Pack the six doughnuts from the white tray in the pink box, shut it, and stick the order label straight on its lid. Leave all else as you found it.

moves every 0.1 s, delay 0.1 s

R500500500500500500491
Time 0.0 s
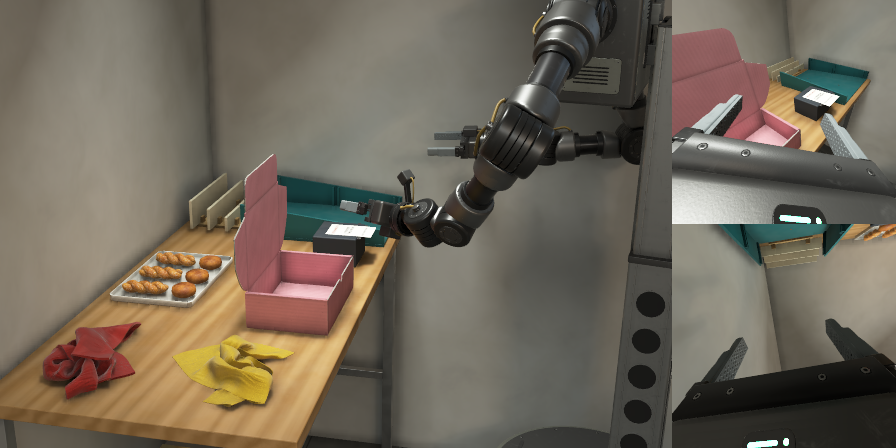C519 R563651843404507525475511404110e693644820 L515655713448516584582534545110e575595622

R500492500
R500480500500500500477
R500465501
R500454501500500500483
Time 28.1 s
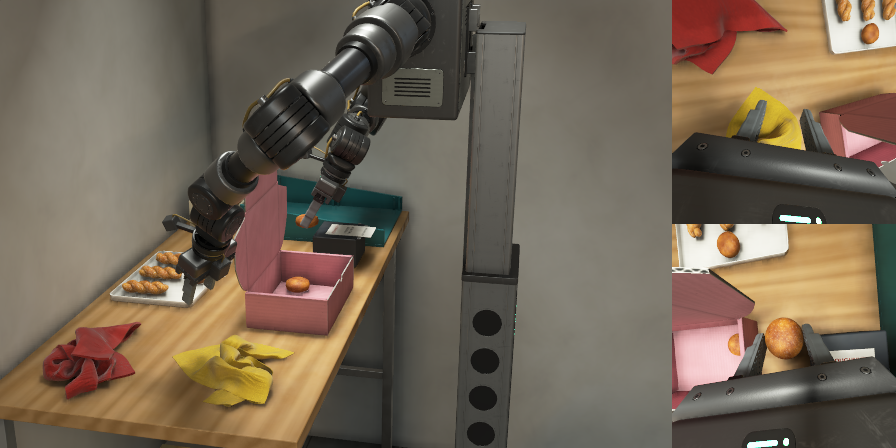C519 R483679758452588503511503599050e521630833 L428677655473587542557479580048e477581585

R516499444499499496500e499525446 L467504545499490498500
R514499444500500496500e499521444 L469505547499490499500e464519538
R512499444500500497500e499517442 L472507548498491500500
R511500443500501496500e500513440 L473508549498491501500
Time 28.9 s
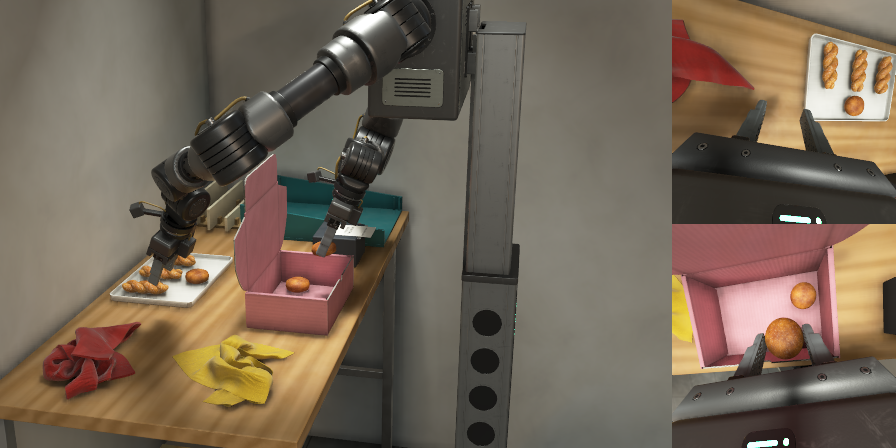C519 R492681714463593505514501599050e521642787 L405684694464588530533483593048e453597620

R502509487500502497500 L478512550497492503500
L478512550497492503500
L478512550497491503500
L480512548498492503500
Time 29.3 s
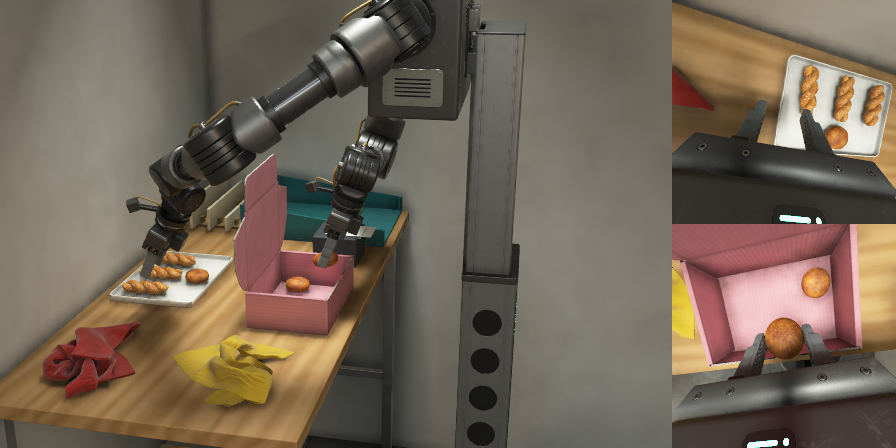C519 R492683711466594506516500599050e522642784 L395689714458588521523487597048e447603644

L484510540498494502500
L488507529498495502500
L493503515
hold
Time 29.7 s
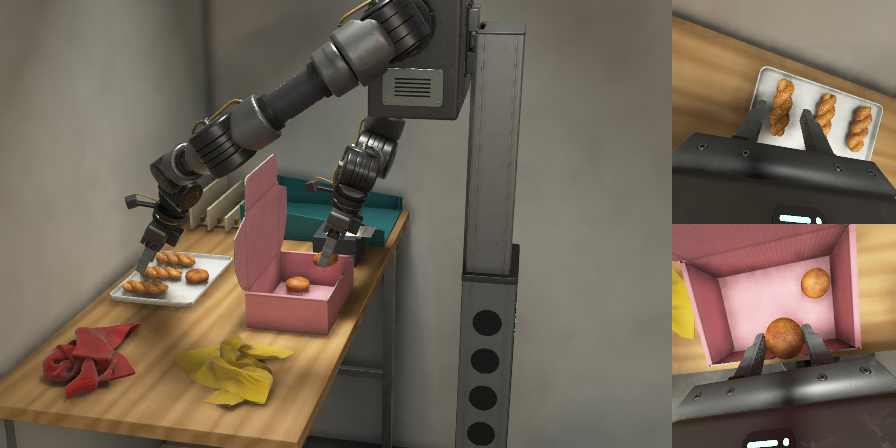C519 R492683711466594505516500599050e522642784 L390692727454587516516490598048e447606662

hold
hold
hold
R501513500500501500500 L498511501501500500500
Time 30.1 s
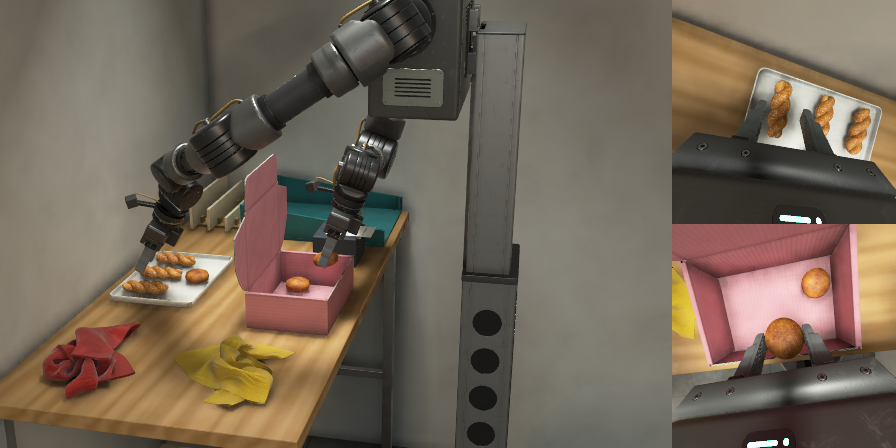C519 R492683711466594506516500599050e522642784 L390692727454587516516490598048e447605662

R501527501 L496521502502499499497
R501540501 L495528502
R500544500 L495527502
R500538500 L496523501500500500497
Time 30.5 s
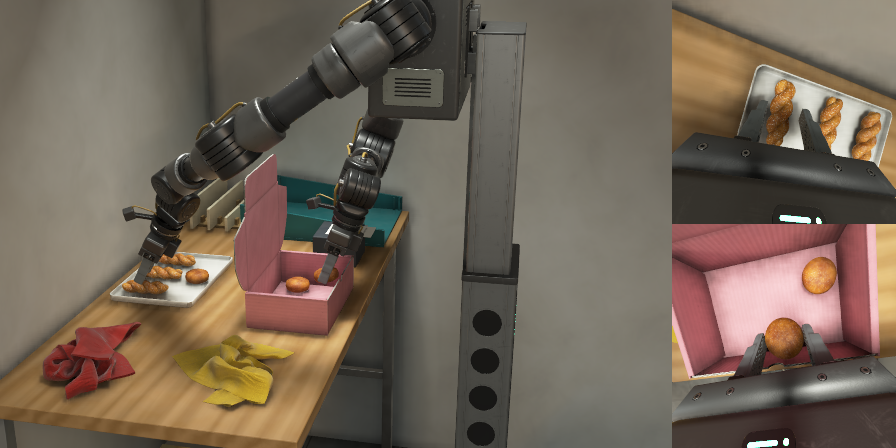C519 R493697711466594506517500599050e520642784 L388702728455588517515488598045e450609669

R500527500 L497517501
R501518500 L499509500500500500497
R501513500500500500511 L500503500
R500506500 L500499500501500501497
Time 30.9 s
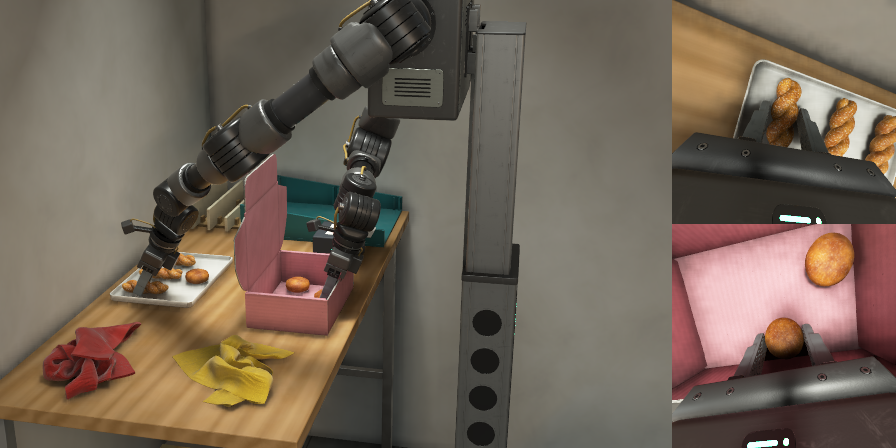C519 R493706711466594506517500599050e518641783 L387706728455588517515488598039e451611673

hold
L500500499500500500500
R501498500 L500500501500500500497
R501489500
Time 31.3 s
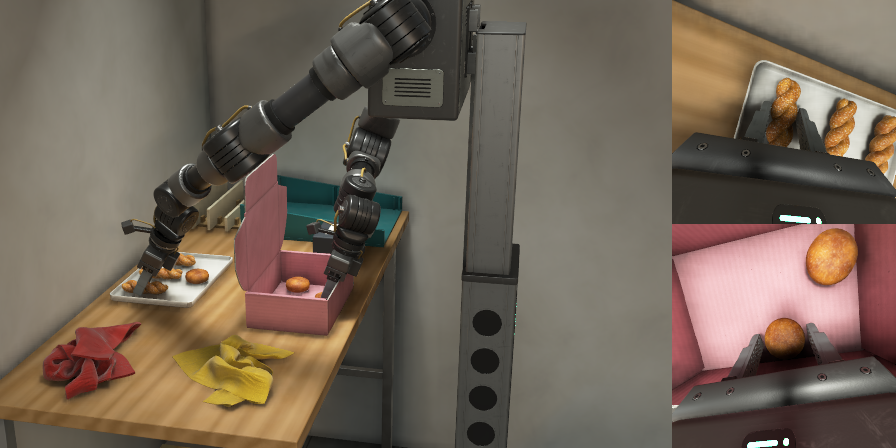C519 R493707711466594506517500599061e518641783 L387706728454587518515488598035e451611673

R500478500
R500466500
R500458500
R500456500 L500500500500500500497
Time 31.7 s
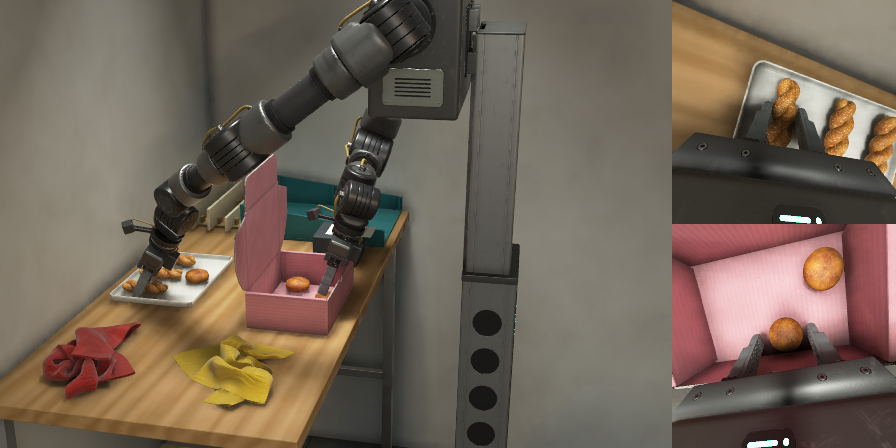C519 R493694711466594506517500599061e520642785 L387706728454587518515488598034e452611673

R500460500 L500500500500500500496
R500474500
hold
hold
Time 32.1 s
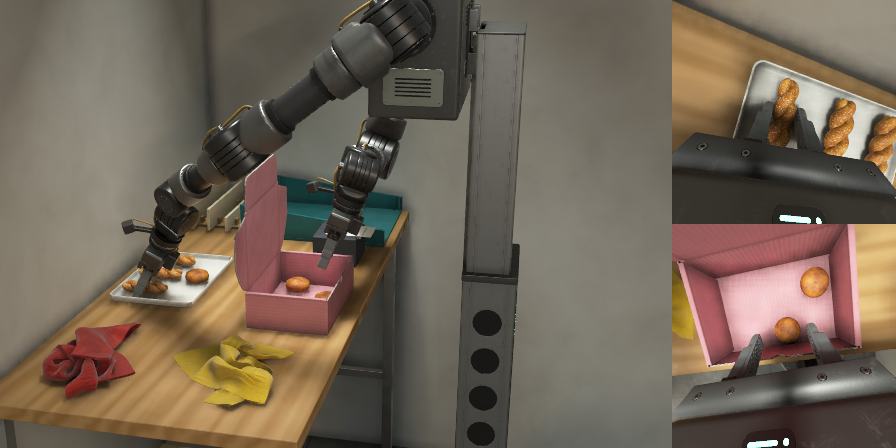C519 R493683711466594506517500599061e523643783 L387706728454587518515488598031e452611673

hold
hold
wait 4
R498493509498499503500e493498514 L501491499499500499500
R496487521497499506500e487496528 L502481499
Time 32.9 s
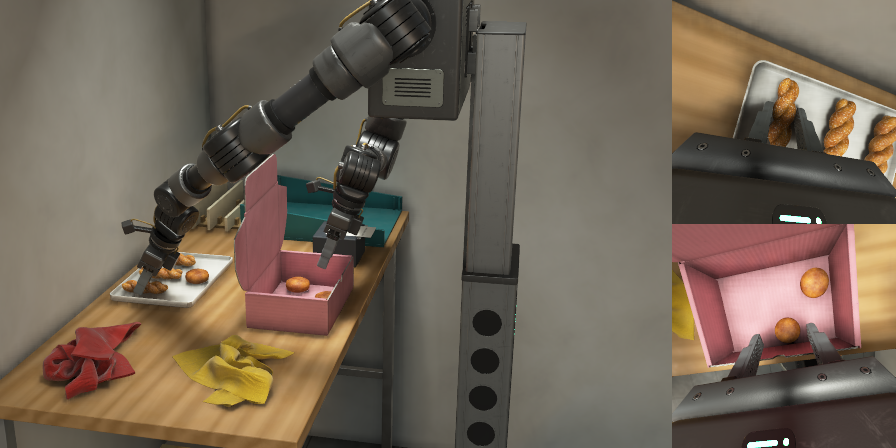C519 R492683711465594506517500599061e522642785 L387706728455587518515488598031e451610672

R493489536497499508500 L501468499
R491495547497499507497 L503463498499502499500
R490500552497499506500 L504468493497508498500
R490503553497500506500 L508479486495515497500
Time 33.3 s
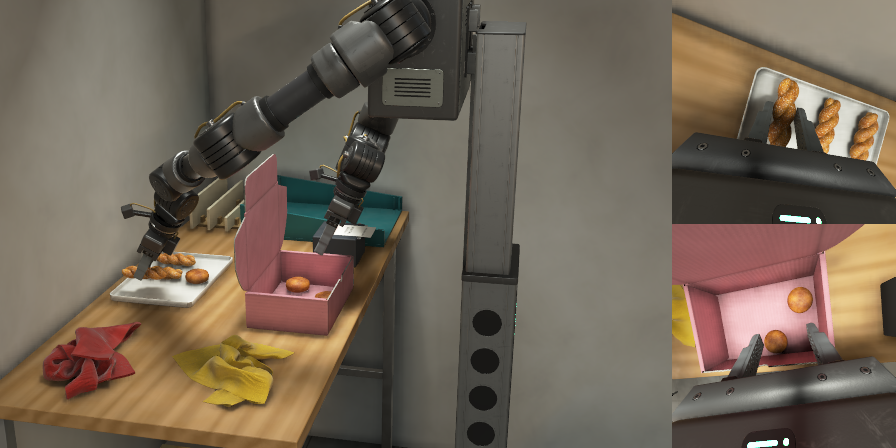C519 R489679726456590501515506599059e517639806 L388693727456588518517489598031e446605662

R489505553498500505500 L512487474494518496500
R487505553499500504497 L516489464494519495500
R486504552499500503500 L519491454494518495500
R485503552499501503500 L523491449494518495500
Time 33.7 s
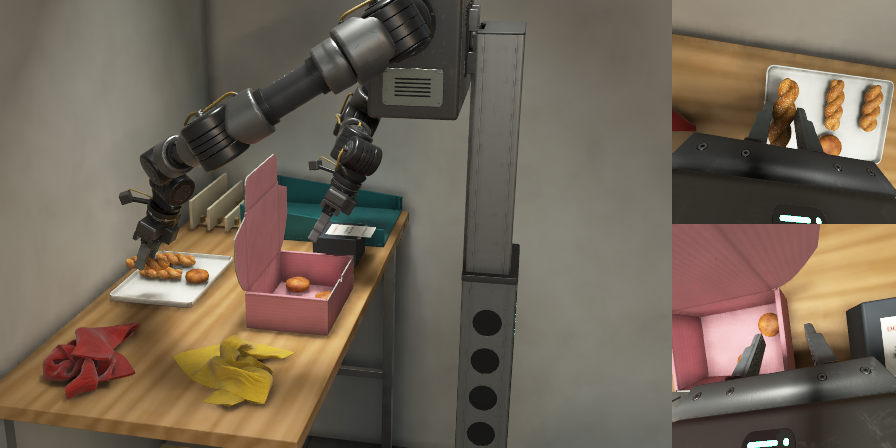C519 R485681748450586498514510598055e510628828 L394688716465592520540495592031e444598648

R483503551499501503500 L525492446494517496500
R480502550499502502497 L526493446495516496500
R475501548500502501496 L527495446496515496500
R470500545500503500500 L527495446496514496500
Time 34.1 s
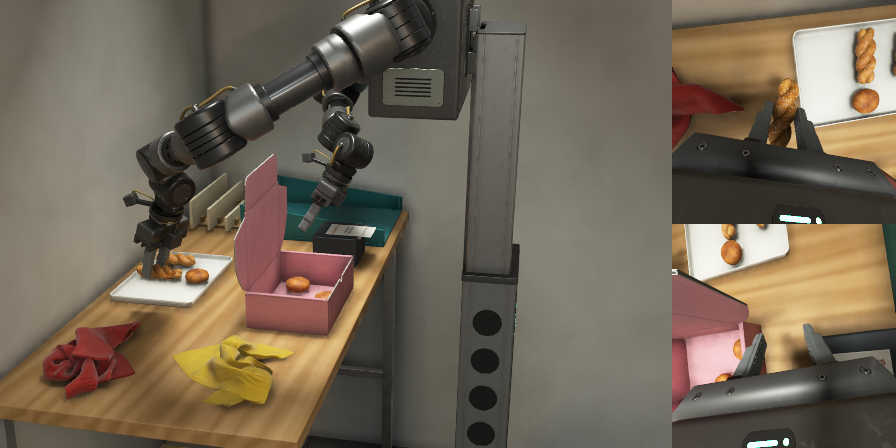C519 R477682769446584498516513598051e493605842 L404684695475595520560499580031e446592627

R463499538500503500500 L529494448496513496500
R459499530500503499497e504482518 L531494450497513496500
R452498520501503499500e498490505 L535494452498512496500
R448498509501503499500e488493492 L537494453498511497500
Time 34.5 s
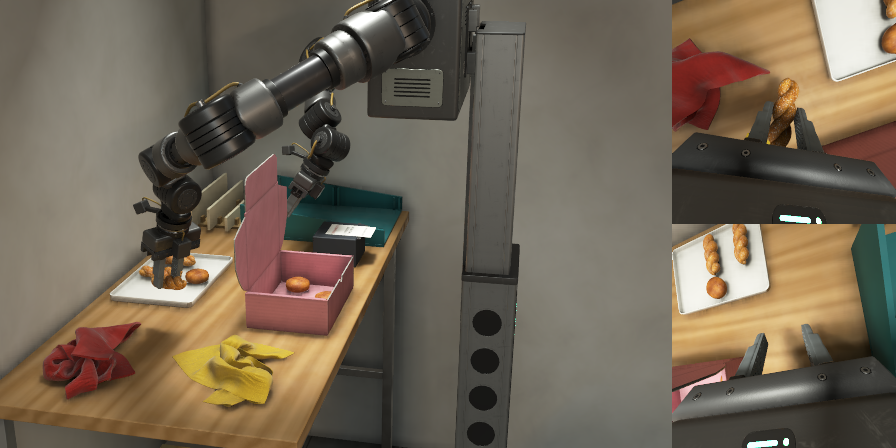C519 R461681783446584500520513597048e491595848 L416682674483597519574500567031e454586609

R446499498501503499500e481496482 L539494456499510497500
R445501492501503499500e478497476 L542495458499510497500
R447505488501503499500e477499471 L548495467500509497500
R450508487500503500500e479501469 L553495477500509498500
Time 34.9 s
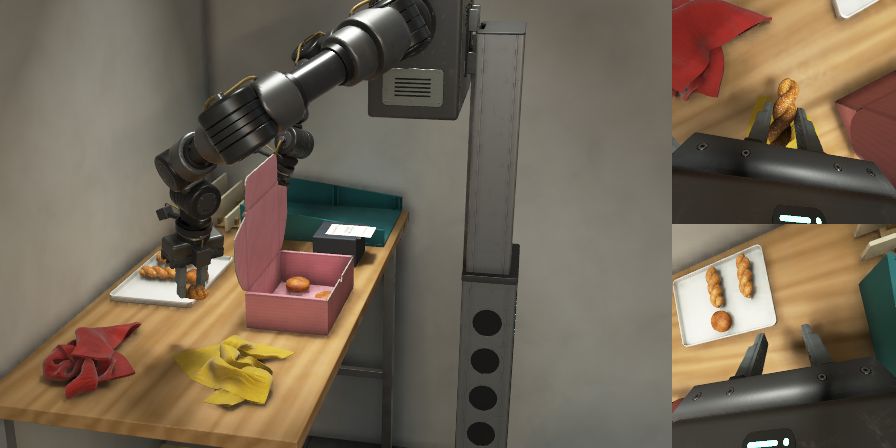C519 R439682782448585503524511596048e483593839 L432680656489598519583498556031e465580593

R451511485 L557496491501508498500
R451513483500502501500 L558497503501507498500
R451515481 L555498516502506499500
R453516481500501501500 L551499526502505500500
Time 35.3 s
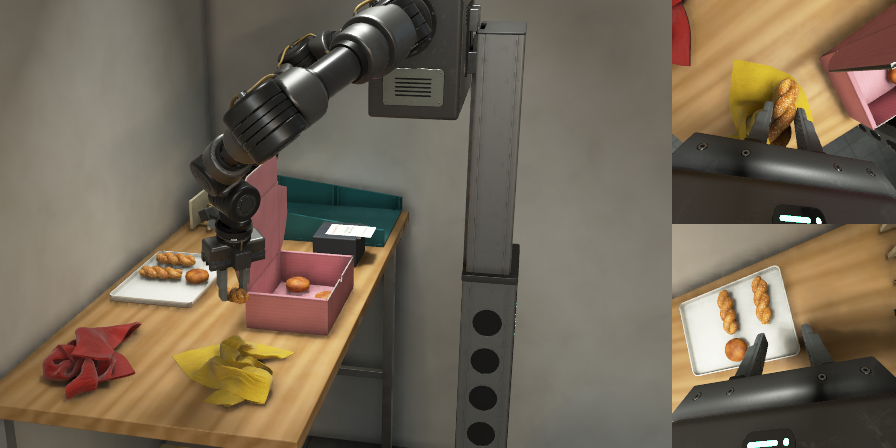C519 R419687776448585505527511596048e475595824 L455678654494598521588495547031e474579586

R461513484500501501500 L546500535502505500500e492516512
R473510488500501501500 L541500542501505501500
R485506494 L536499547501505501500
L533500551501504501500
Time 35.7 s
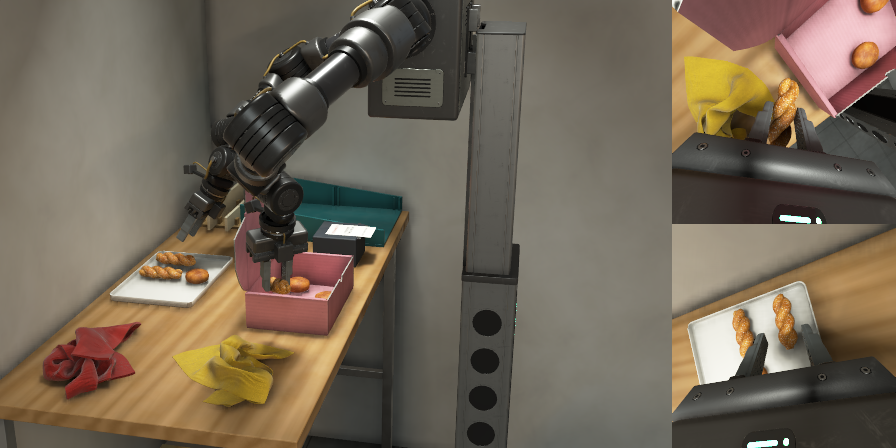C519 R405692770448585506529511595048e472598811 L473678668494597524591496541031e469588594

L528502553501505502500
L525505551501506503500
L518509540500506503500
L512512527500506503500
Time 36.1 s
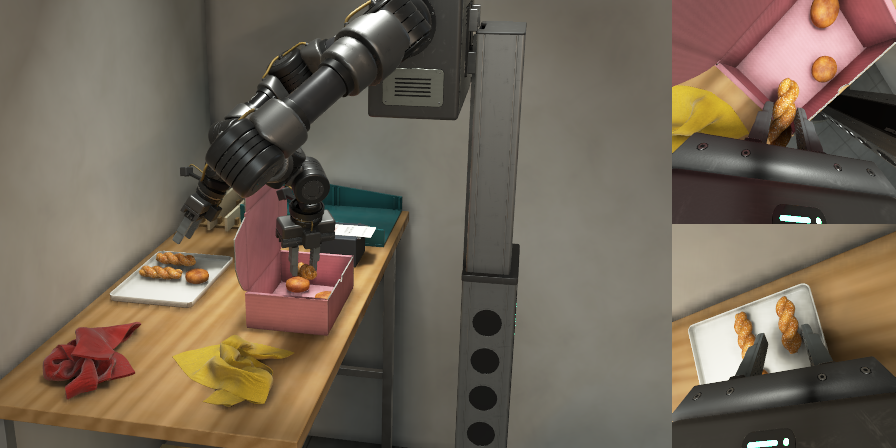C519 R404692770447585506529511595048e472598811 L484679688493596526594498534031e459602615

L506510513
hold
L500500500
hold
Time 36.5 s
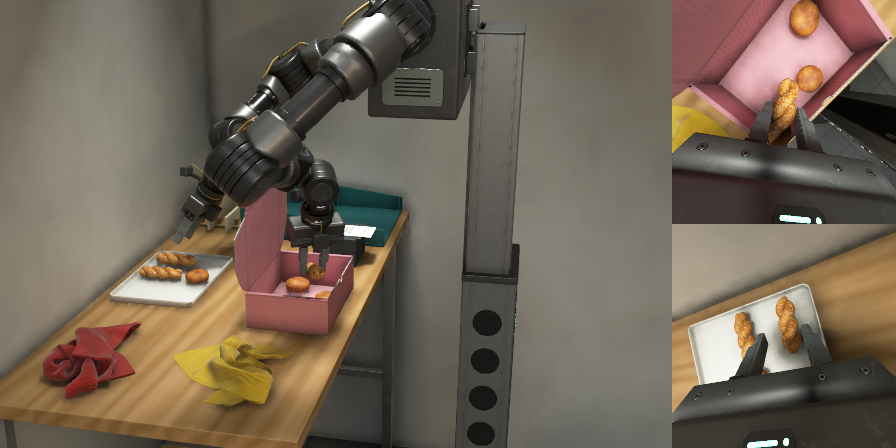C519 R404692770447585506529511595048e472598811 L487683693492596526595500530031e460606619

hold
hold
R498510501501501501500 L500513501500501500500e509505494
R496520501501501502497 L500527501e520513487
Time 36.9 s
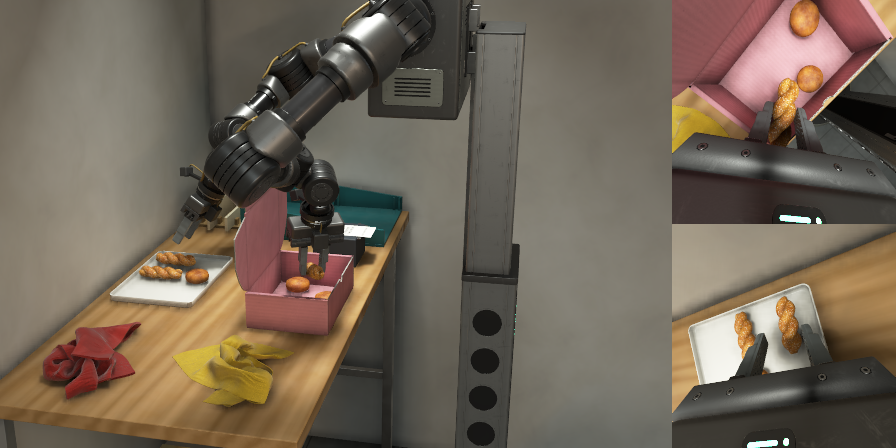C519 R404692770447585506529511595048e472599810 L486683694492596526596500530031e460606619

R496528500501501502500 L500540499e528519484
R495527501501501501500 L500544498e527519488
R495523500501501500497 L500539499e521515494
R496517501 L500528500e514511498
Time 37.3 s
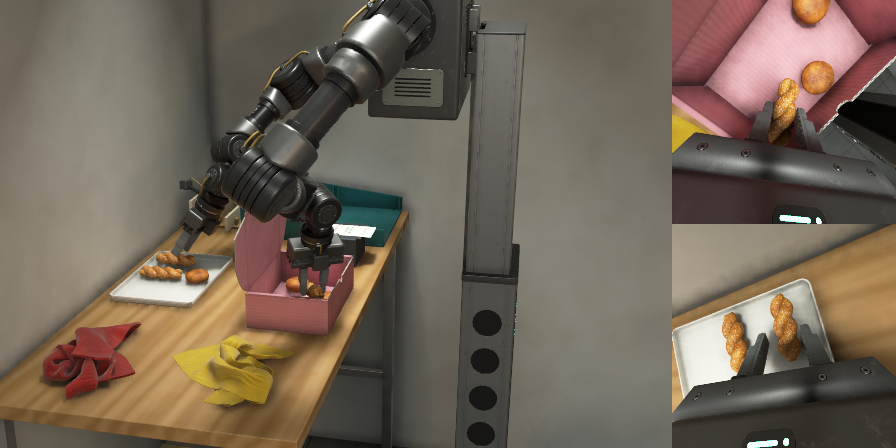C519 R402703771446584508530510595042e474605801 L486699694492596526596500529031e470614615

R499509501500500501497 L500519501e508507500
R500503501 L500513500501500501510e505505500
R500500501500500500497 L500507500e502502500
L500502500500500500500e501501500
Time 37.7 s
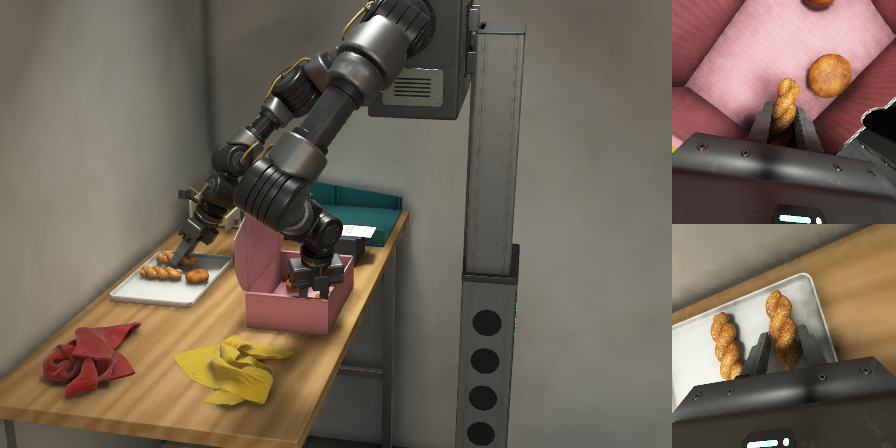C519 R401706771445583508530510595037e475607799 L486706694492596526596500529031e472616615

R500499500500500500497 L500500500
L500498500
L500489500
R500500500 L500477500
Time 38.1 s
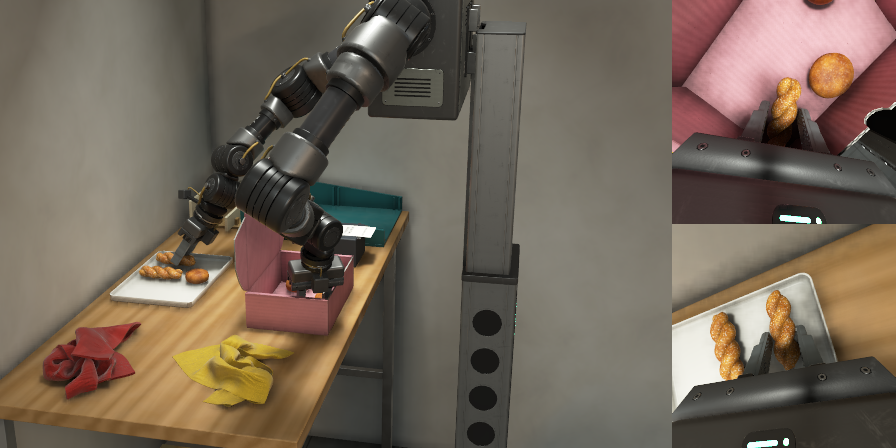C519 R401706771446584508530510595034e475607799 L486706694492596526596500529041e472615615

L500465500
R500500500500500500497 L500458500
R500500500500500500496 L500456501
L500460501
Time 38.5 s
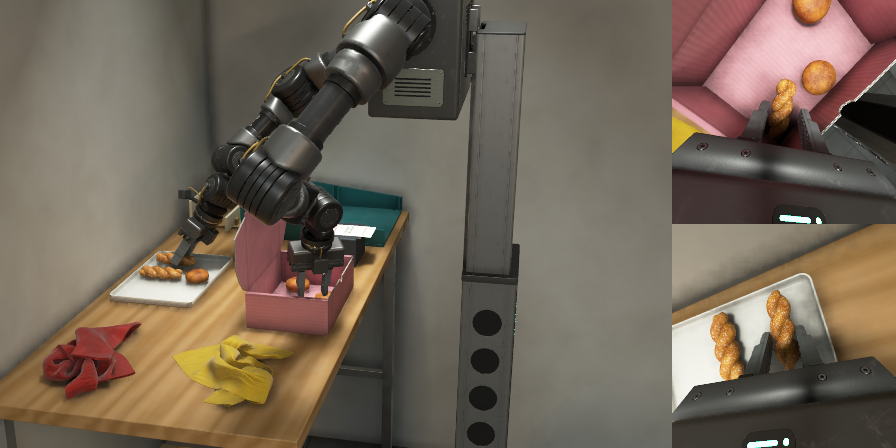C519 R401706771446583508530510595032e475607799 L486691694492596527596500529041e466609615

L500475500
hold
hold
hold
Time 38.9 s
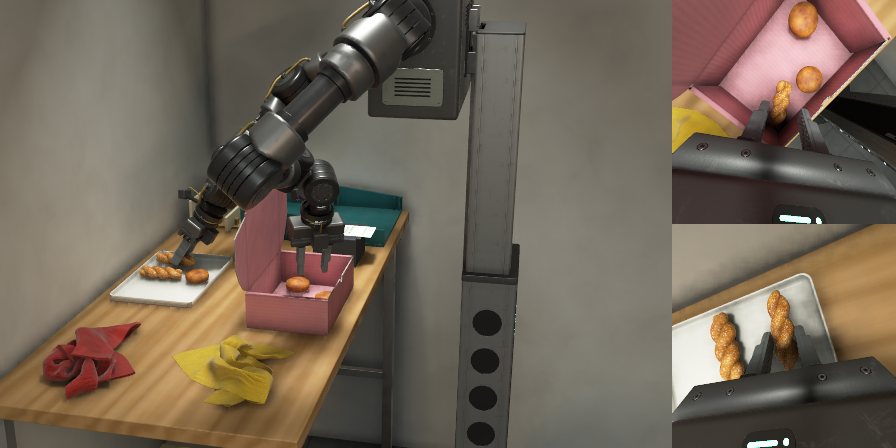C519 R401706771446583508530510595031e475607799 L486682694492596526596500529041e461607618

hold
hold
hold
hold
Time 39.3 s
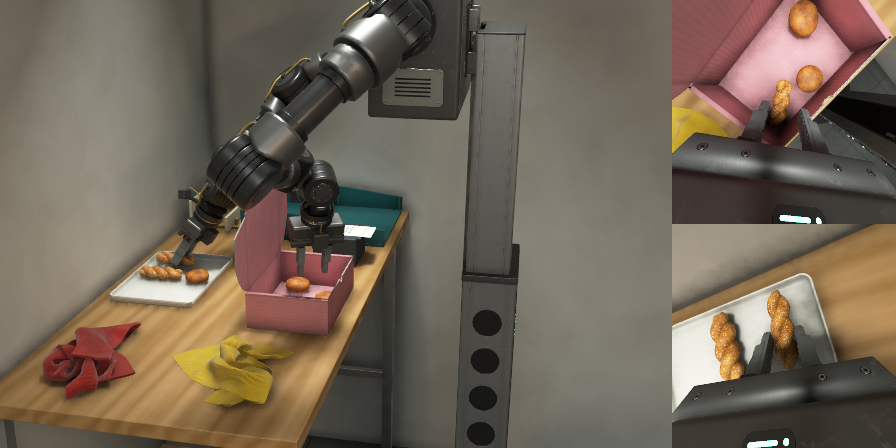C519 R401706771446583508530510595031e475607799 L486683694492596526596500529041e461607618

hold
R501492500 L497492493500496498500
R502482499499500499500 L494485483499492496500
R501468500 L487485468499489494500e500470469
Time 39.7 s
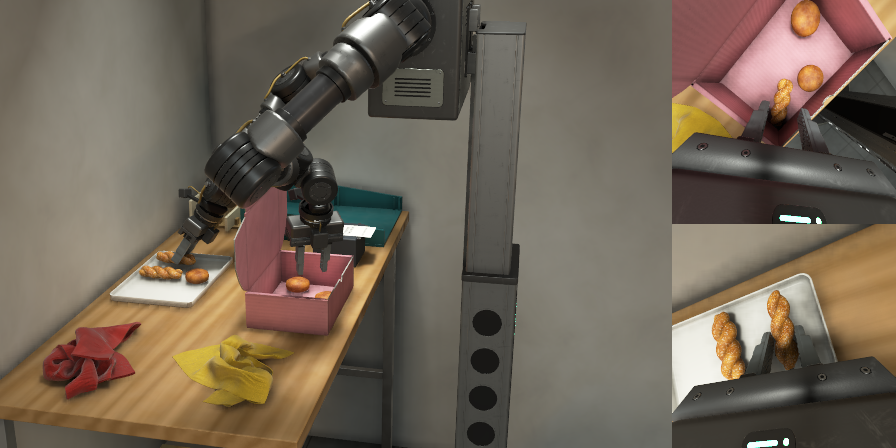C519 R402703771446584508530510595031e474605802 L485680691493596526594498534041e459603617

R503463499500498499500 L482490456499488494500e514464450
R506468499502492498500 L477494448499488494500e525462443
R511480499503486495500 L474497446499489495503
R517490502504483494500 L472500449499490495500
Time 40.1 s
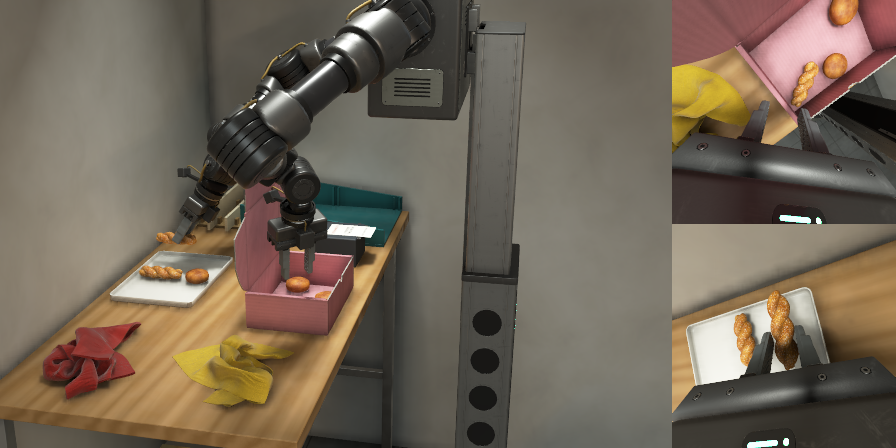C519 R404691770448585504521508598031e471596812 L476677671497597523587491549044e467589596

R522494504504482494500 L469500452499490496500
R530497506504481493500 L464500455499488496500
R535498507503482493500 L461500459499488497500
R542499507503482493500e504486525 L456500464500487498500
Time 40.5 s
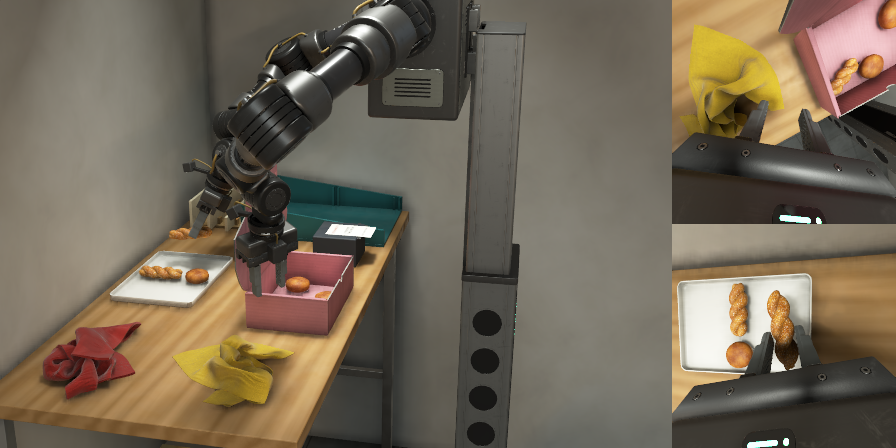C519 R416689772456590497496501600031e472591821 L462677653499598522577487562044e476578585

R547499508503482494500 L452500470500485499504
R553497509503483494500 L447500483500483500500
R556496510503484494500 L445500499500482500505
R557493510502486494500 L449499520500483501500
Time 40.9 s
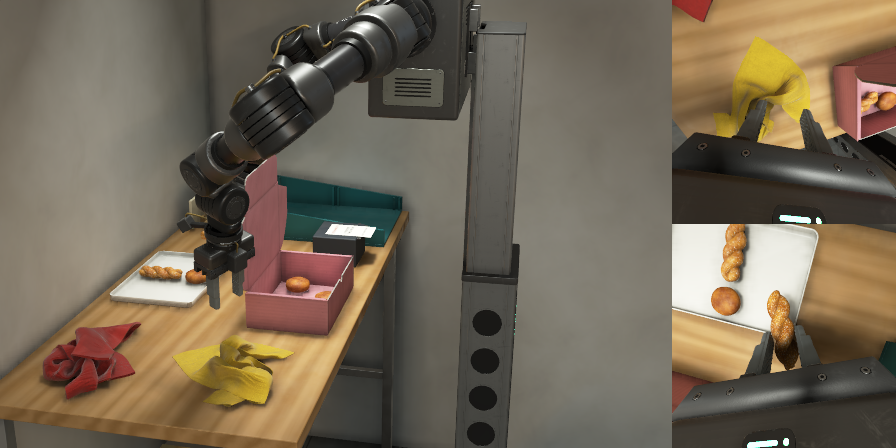C519 R436688776465593491472498596031e475586832 L441677645496597522561485578049e473576586

R558492510501488494500 L455500535500485502500e468511529
R558490508501491495500 L462502545501487503500e467513533
R557490505500492496500e510494518 L468503549501489504500
R556490499500494497500 L474504552501490504500
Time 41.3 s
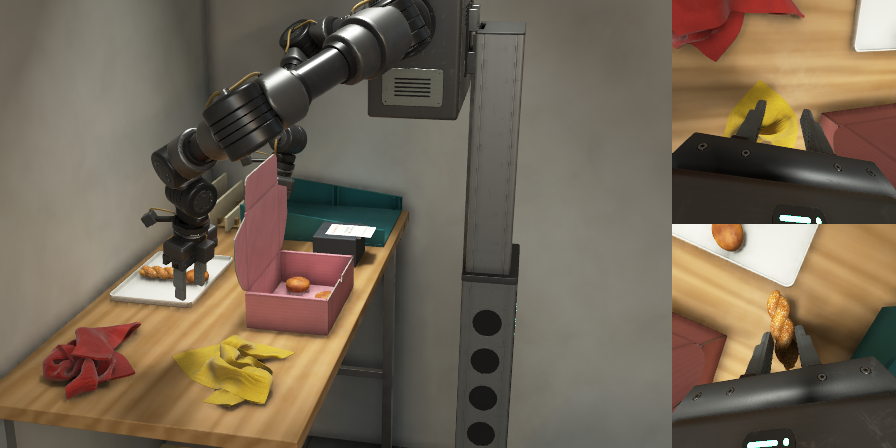C519 R460684779473595488458499591031e480583842 L425678661489597522546486588049e460581599

R556490494500495497500 L477504553501491504500
R556492487500495497500 L479506554501493505500
R553493481499496498500 L480507554501494505500
R547494470499496499500e484515465 L481508555502495505500
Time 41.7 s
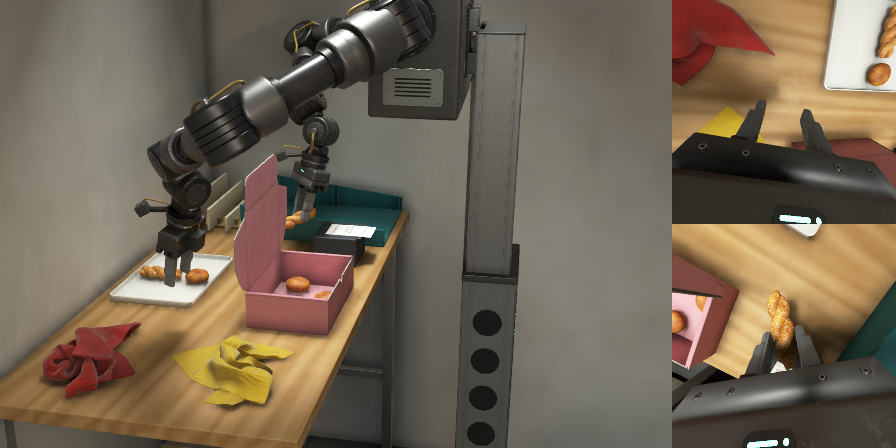C519 R482680774477596486452501588031e481587841 L416680683480596521536487592049e451589616

R539495461500496499500 L482508554502495505500
R527496451500496499500 L483509554502495506500
R516497445500497499500 L483509554501495506500
R506498442500497500500 L484510555501496505500
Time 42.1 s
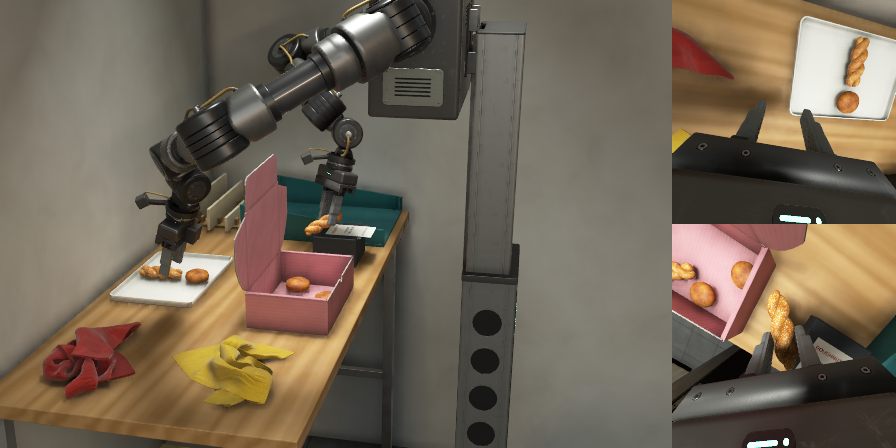C519 R494679756478596483447503585031e469591813 L409684706472594522531487594049e445596635

R500499443501496501500e486499419 L484509555501496505500
R495502444501496501500e493498432 L485509556502496505500
R492504447501495501500e499499448 L486509555501496506500
R492508458501494501500 L486510555501496505500
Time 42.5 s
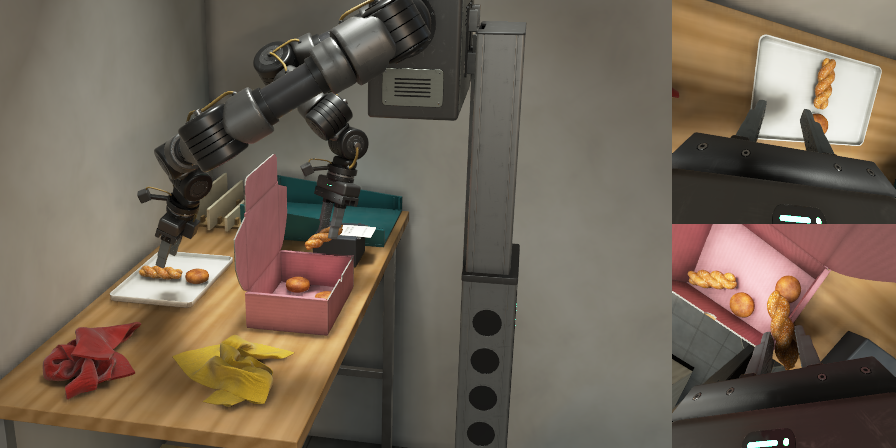C519 R493679733478596484442501582031e466591785 L402688728465591522526487596049e444601657

R494511471501494501500e506512486 L486510554501496505500
R496509486e505512498 L488508545501497504500
L491506533501498503500
L495502517
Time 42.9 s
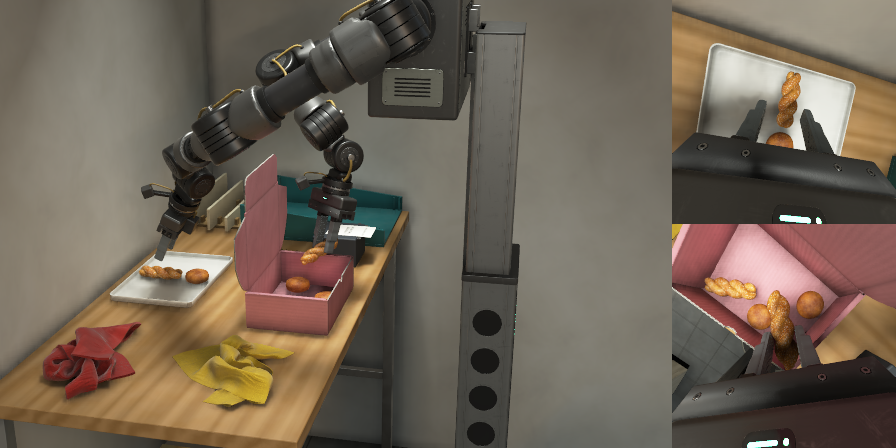C519 R491683726478596483438500579031e468595781 L398691747459589521523487597049e447603678

L499501505
hold
hold
hold
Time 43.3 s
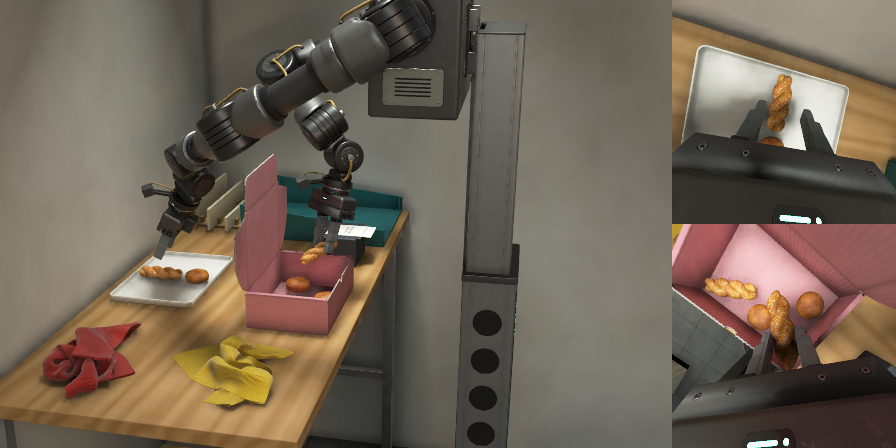C519 R491682725478596483438499579031e468595781 L397692748459589521522487597049e447603679

R500513501499500500500e509519515 L500511501499499501500
R500527501499499499500e516531523 L499521502499499501497
R501540502e519533522 L499529502499499501500
R500544501e516525513 L497527502
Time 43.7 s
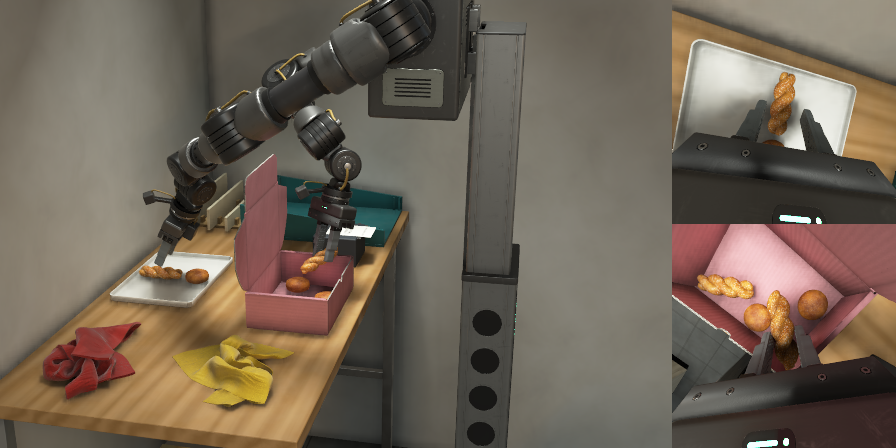C519 R491692725479596483438501578031e472604788 L397699749458588520521488597046e450606684

R500539501e514520508 L498524501499499500497
R500528500e513517508 L497517501
R500518500 L499509501500500500497
R501513500500500501510 L500503500
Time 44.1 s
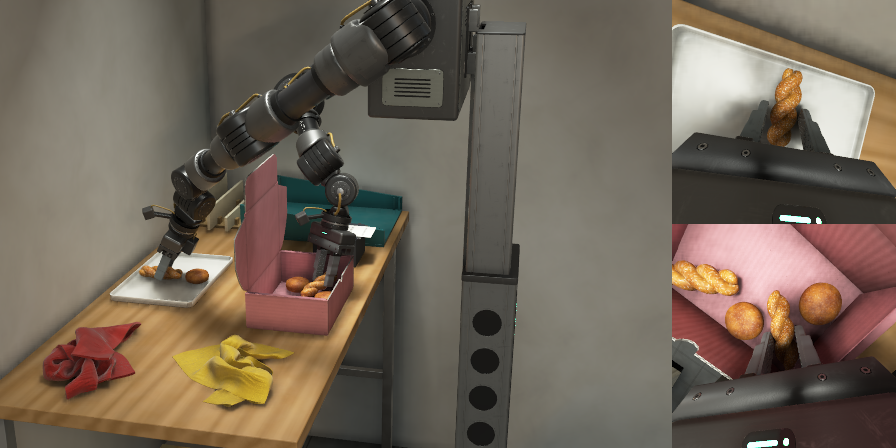C519 R491704725479596483437501578031e477611791 L396706749458589519521489597040e456609694

R500507500 L500499500500500501497
L499499499
R499500500 L499500499500500500497
R500498501
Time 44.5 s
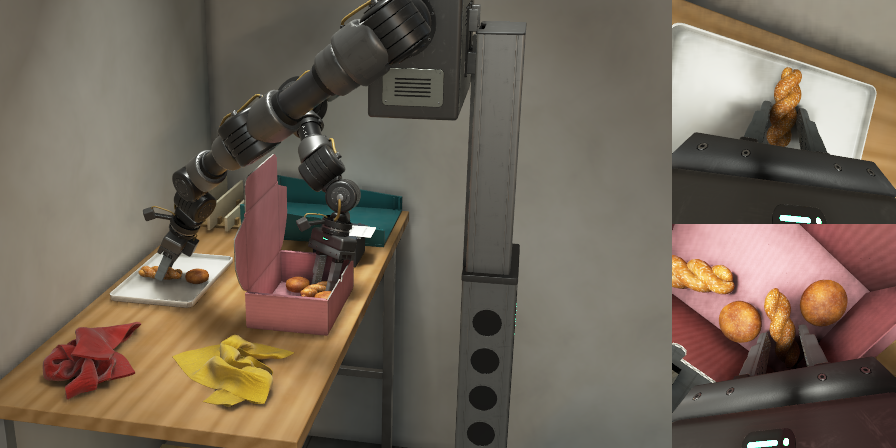C519 R491706725478596483437500578041e478612790 L396706749457588519521489597035e456609693

R500489501
R500478500
R500466499
R500458499 L500500499500500500497
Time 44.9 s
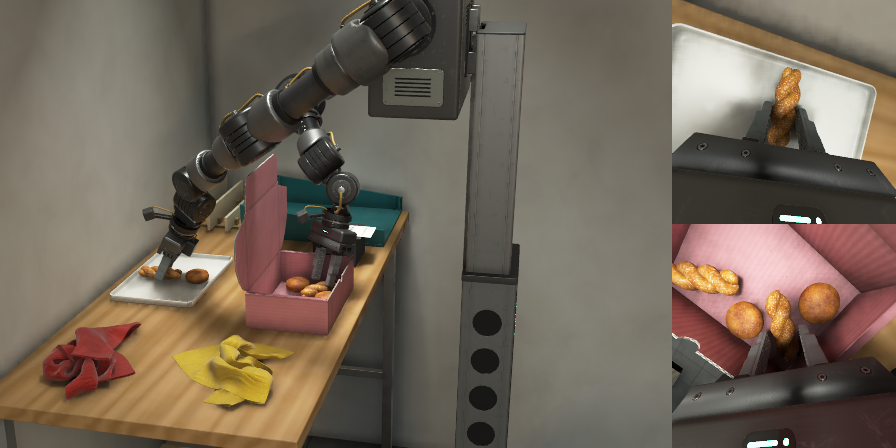C519 R491698726478596482437500578041e476609791 L396706749457588519521489597034e456609693

R500456500 L500500499500500500496
R500460500
R500474500
hold
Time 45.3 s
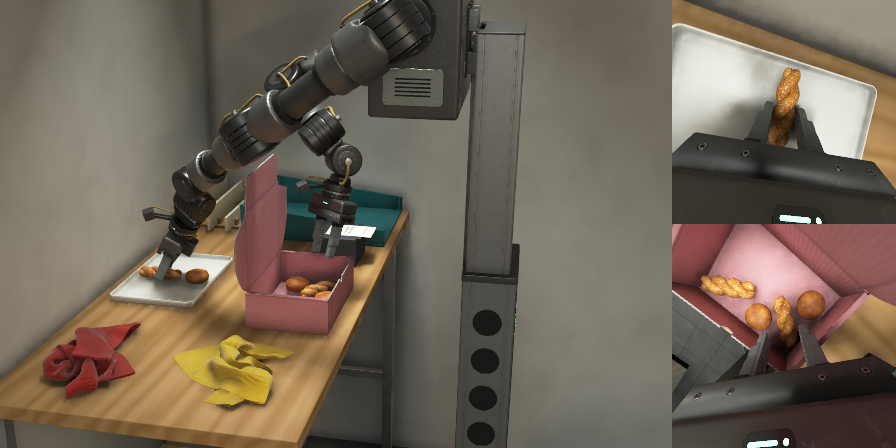C519 R491683726478596482437500578041e471602787 L396706749457588519521489597031e456609693

R500499500
hold
hold
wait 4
R501492508498500499500e495492512 L501492501
